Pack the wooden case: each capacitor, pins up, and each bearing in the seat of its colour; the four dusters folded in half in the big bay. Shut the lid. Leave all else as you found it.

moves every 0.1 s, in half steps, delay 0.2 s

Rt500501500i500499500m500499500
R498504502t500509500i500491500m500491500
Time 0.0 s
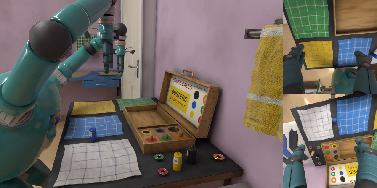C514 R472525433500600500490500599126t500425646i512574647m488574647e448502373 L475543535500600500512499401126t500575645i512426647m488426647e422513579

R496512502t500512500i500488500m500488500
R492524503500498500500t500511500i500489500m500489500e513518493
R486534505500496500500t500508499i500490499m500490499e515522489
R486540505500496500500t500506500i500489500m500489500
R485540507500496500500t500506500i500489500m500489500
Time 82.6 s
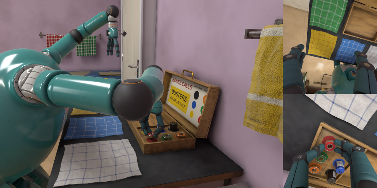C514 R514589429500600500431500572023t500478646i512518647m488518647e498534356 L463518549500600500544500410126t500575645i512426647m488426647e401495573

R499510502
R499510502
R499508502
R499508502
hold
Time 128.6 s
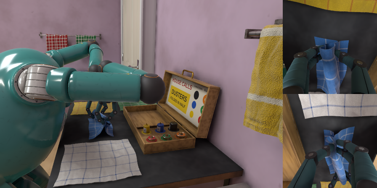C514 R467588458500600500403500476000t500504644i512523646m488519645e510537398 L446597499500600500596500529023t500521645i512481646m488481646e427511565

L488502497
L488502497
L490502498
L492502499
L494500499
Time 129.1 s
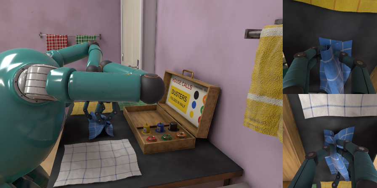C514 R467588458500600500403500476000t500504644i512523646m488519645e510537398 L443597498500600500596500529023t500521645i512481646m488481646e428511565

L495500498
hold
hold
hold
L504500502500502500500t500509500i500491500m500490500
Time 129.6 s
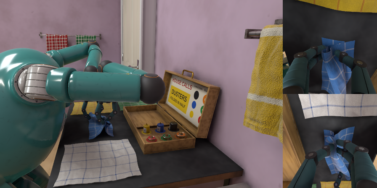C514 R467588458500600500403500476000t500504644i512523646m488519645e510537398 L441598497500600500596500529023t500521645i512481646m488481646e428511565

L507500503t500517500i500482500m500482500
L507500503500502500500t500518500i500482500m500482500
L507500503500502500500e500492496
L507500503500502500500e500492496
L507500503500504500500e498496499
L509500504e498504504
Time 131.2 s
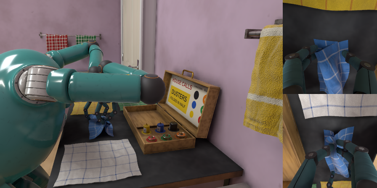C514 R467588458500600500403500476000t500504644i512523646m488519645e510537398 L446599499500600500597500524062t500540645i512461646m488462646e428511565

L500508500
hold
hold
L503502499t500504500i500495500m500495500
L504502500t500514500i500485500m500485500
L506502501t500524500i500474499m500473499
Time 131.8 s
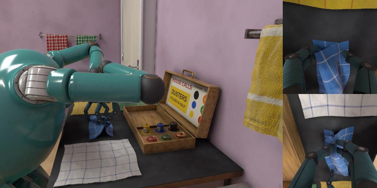C514 R467588458500600500403500476000t500504644i512523646m488519645e510537398 L446601499500600500597500523062t500540645i512461646m488461646e428512565

L506502501t500527499i500469498m500469498
L505502502t500524496i500473496m500474496
L505502502t500512498i500491499m500493499
L506500501t500498501i500505501m500506501
L506500501t500492502i500509502m500510502
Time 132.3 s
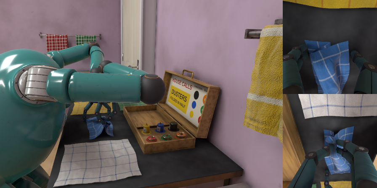C514 R467588458500600500403500476000t500504644i512523646m488519645e510537398 L448601500500600500597500523126t500571643i512428645m488427645e428513565

L506500501i500508502
L505500502t500496501i500504501
L505500502
L506500501
L506502501
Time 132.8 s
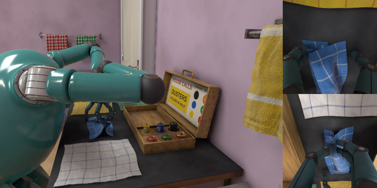C514 R467588458500600500403500476000t500504644i512523646m488519645e510537398 L449601500500600500597500523112t500565645i512436647m488436646e428513565

L506502501
L508502501
L508502501
L505502502
L505502502
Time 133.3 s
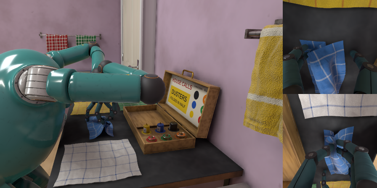C514 R467588458500600500403500476000t500504644i512523646m488519645e510537398 L451601500500600500597500524110t500563646i512436647m488437646e429513565

Lt500502499i500501500
hold
hold
Li500502500
L500498500t500500501
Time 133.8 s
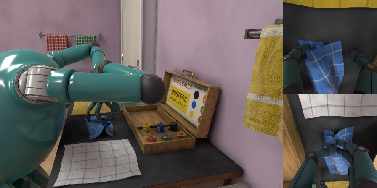C514 R467588458500600500403500476000t500504644i512523646m488519645e510537398 L452601500500600500597500524111t500564645i512436646m488436646e429513565

L502490501
L504478502t500499500
L504472502i500499500
L503474503
L503480503
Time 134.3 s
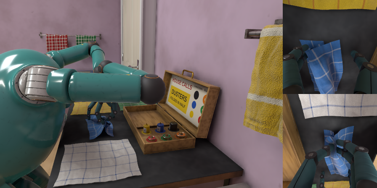C514 R467588458500600500403500476000t500504644i512523646m488519645e510537398 L452597501500600500597500524110t500564645i512438646m488437646e427511565

L502484501
L502492501
hold
hold
L500500500t500496500i500505500m500505500
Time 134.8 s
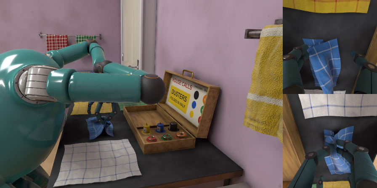C514 R467588458500600500403500476000t500504644i512523646m488519645e510537398 L453594501500600500597500523110t500564645i512437646m488437646e426509566

L502498501t500488500i500513500m500513500
L503498503i500513500m500513500
L505498504t500492500i500513500m500513500
L505498504t500495500i500513500m500513500
L505498504t500496500i500513500m500513500
L505498504t500494500i500512500m500512500
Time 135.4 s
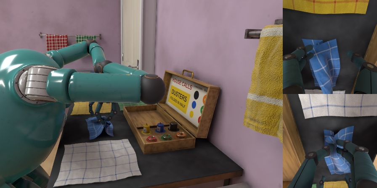C514 R467588458500600500403500476000t500504644i512523646m488519645e510537398 L453593502500600500597500523084t500552645i512452646m488452646e426509566

L505498504t500492500i500511500m500511500
L505500502t500491500i500505500m500505500
L505502502t500491500i500505500m500505500e501494498
L504502502t500489500
L504502502t500498500i500504500m500504500
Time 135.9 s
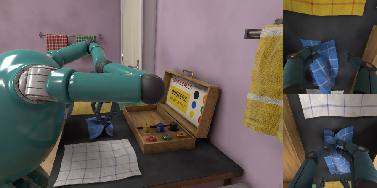C514 R467588458500600500403500476000t500504644i512523646m488519645e510537398 L455593503500600500597500523059t500542645i512467646m488467646e425509566

L501506503t500498500i500501500m500501500
L501504503t500499500i500501500m500501500
L502504501t500494500i500503500m500503500
L500506500t500499500i500499500m500499500
L500508500t500496500i500502500m500502500
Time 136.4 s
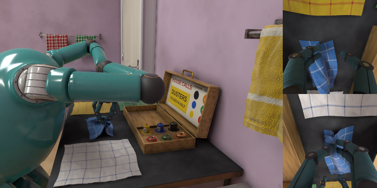C514 R467588458500600500403500476000t500504644i512523646m488519645e510537398 L455594503500600500597500523049t500536645i512470646m488470646e425509566

L500508500t500499500i500498500m500498500
L502506501
L502504501
L500504500
hold
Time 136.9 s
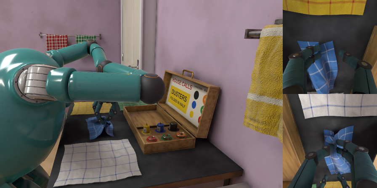C514 R467588458500600500403500476000t500504644i512523646m488519645e510537398 L456595503500600500597500523046t500532645i512470646m488470646e426510566

hold
hold
L500502500
L500506500
L500510500
L501512498
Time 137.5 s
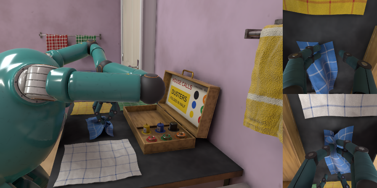C514 R467588458500600500403500476000t500504644i512523646m488519645e510537398 L456597503500600500597500523046t500532645i512469646m488469646e426511566

L501514498
L500514500
L499512502
L500508500
L500506500
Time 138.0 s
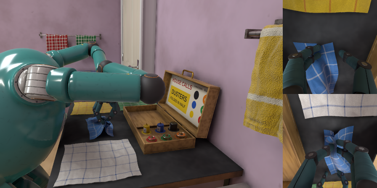C514 R467588458500600500403500476000t500504644i512523646m488519645e510537398 L456600503500600500597500524046t500532645i512469646m488469646e427513566

L502506501
hold
hold
L500504500499500502500m500500501
L500504500499500506500
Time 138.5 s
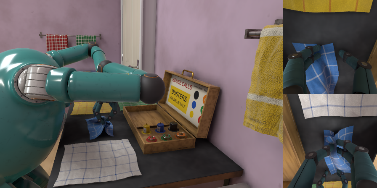C514 R467588458500600500403500476000t500504644i512523646m488519645e510537398 L456600503499600500597501523047t500532645i512469646m488469646e428513566

L500506500499500506500
L498506499
Lm500501500
hold
Lt500497501i500504500m500505500
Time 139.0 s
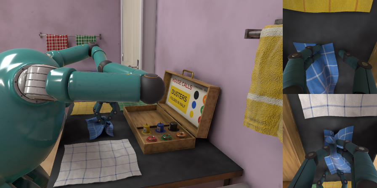C514 R467588458500600500403500476000t500504644i512523646m488519645e510537398 L456600503497600500597503523046t500532645i512469646m488469647e428514566

Lt500496501i500505500
Lm500506500
Lt500495500i500505500m500506500
Lt500494500i500505500m500506500
Lm500506500
Li500505501m500506500
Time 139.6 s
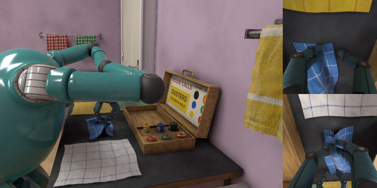C514 R467588458500600500403500476000t500504644i512523646m488519645e510537398 L456600503497600500597503524038t500531646i512475646m488476647e428513566

Lt500494499i500504500m500506499
Lt500493499i500505500m500506500
Li500506500m500505500
Li500505500m500505500
Li500505500m500505500
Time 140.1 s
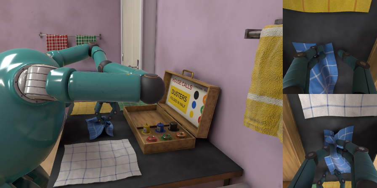C514 R467588458500600500403500476000t500504644i512523646m488519645e510537398 L456600503497600500597503524030t500529646i512481647m488484647e428513566

Lt500497500i500506500m500505500
Lt500499500i500506500m500505500
L494506499498500504500i500506500m500505500
Li500506500m500505500
Li500506500m500505500
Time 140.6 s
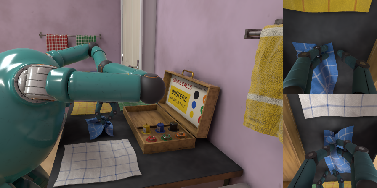C514 R467588458500600500403500476000t500504644i512523646m488519645e510537398 L456600503497600500597503524022t500529646i512489647m488491647e428513566

Li500506500m500506500
Lt500498499i500506499
Lt500496499i500503499m500502499
Lt500492498i500505497m500503498
Lt500492499
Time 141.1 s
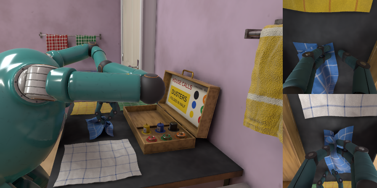C514 R467588458500600500403500476000t500504644i512523646m488519645e510537398 L456600503497600499597503524017t500530646i512495647m488498647e428513566

Lt500493499i500504498
hold
Lt500495499m500501499
Li500501500
Li500501500m500501500
Lm500499500
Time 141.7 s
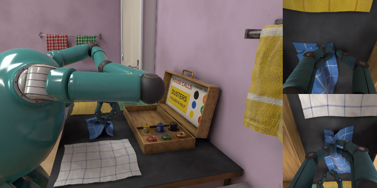C514 R467588458500600500403500476000t500504644i512523646m488519645e510537398 L456600503497600499597503524006t500524645i512500645m488501645e428514566

Li500501500m500501500
hold
hold
Lt500496499
hold
hold
Li500501500m500501500
Lt500498500
hold
hold
Lt500497500
hold
Li500501500m500501500
hold
hold
Li500501500
Lt500497499
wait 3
Lt500498500
